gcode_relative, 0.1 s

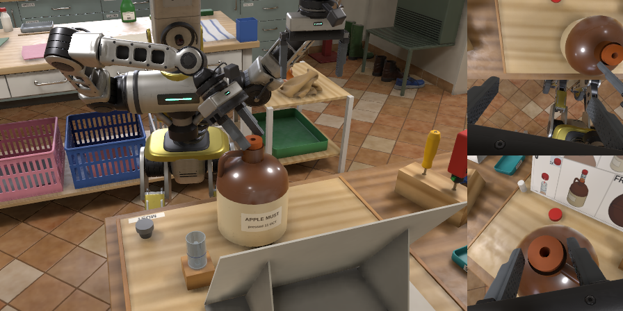R 429 173 251, 39 58 -71, 83 -56 1, 54. L 376 308 377, 0 0 -100, 0 -100 0, 110. Base. Camera 1262 85 700, -86 5 -51, 7 100 -2

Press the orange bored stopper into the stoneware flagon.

G4 P0
